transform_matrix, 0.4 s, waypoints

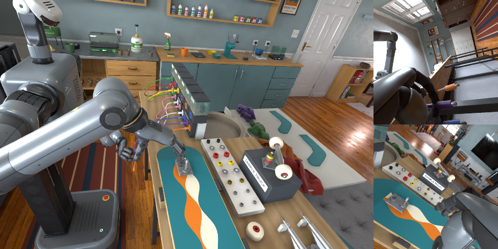R 445 -420 1175, 0 0 -100, 100 0 0, 96, tips 17 -13 122, 29 106 123, 6 107 125, -18 107 121. L 368 5 752, 82 -53 -21, 42 82 -40, 0, tips 16 -35 107, 24 -52 109, 6 -44 65, -13 -42 57. Base. Camera 394 -825 1570, 24 79 -56, 97 -21 12
right matrix: -0.001 1.000 -0.003 0.445 1.000 0.001 -0.004 -0.420 -0.004 -0.003 -1.000 1.175; gripper: 0.096; thumb: 0.017 -0.013 0.122; index: 0.029 0.106 0.123; middle: 0.006 0.107 0.125; ring: -0.018 0.107 0.121
left matrix: -0.385 0.419 0.822 0.368 -0.239 0.815 -0.527 0.005 -0.891 -0.400 -0.214 0.752; gripper: 0.000; thumb: 0.016 -0.035 0.107; index: 0.024 -0.052 0.109; middle: 0.006 -0.044 0.065; ring: -0.013 -0.042 0.057
base: 0.000 0.000 0.000

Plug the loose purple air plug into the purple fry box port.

right matrix: -0.001 1.000 -0.002 0.445 1.000 0.001 -0.005 -0.420 -0.005 -0.002 -1.000 1.175
left matrix: -0.347 0.513 0.785 0.346 -0.166 0.790 -0.590 0.006 -0.923 -0.335 -0.189 0.824; thumb: 0.019 -0.047 0.101; index: 0.024 -0.042 0.102; middle: 0.006 -0.045 0.064
